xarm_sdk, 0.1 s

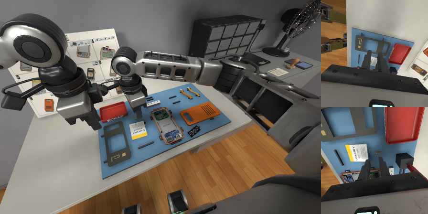R 424 -8 57, 0 -1 -100, 97 24 0, 25. L 348 107 140, 0 0 -100, 99 15 0, 19. Base. Head -15 47. Camera 117 -20 410, 65 -17 -74, -26 -97 0
right.set_servo_cartesian([424.0, -8.2, 56.7, -179.9, 0.3, 103.9])
right.set_gripper_position(193)
left.set_servo_cartesian([347.9, 107.3, 139.6, 180.0, -0.1, 98.8])
left.set_gripper_position(145)
base.move(0.0, 0.0, 0.0)
head.move(-14.9, 47.5)

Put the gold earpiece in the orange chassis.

right.set_servo_cartesian([434.0, 9.5, 47.4, -180.1, 0.1, 104.4])
left.set_servo_cartesian([347.8, 107.3, 139.3, 180.0, 0.0, 98.8])
base.move(-0.1, -0.1, 0.0)
head.move(-15.0, 47.4)
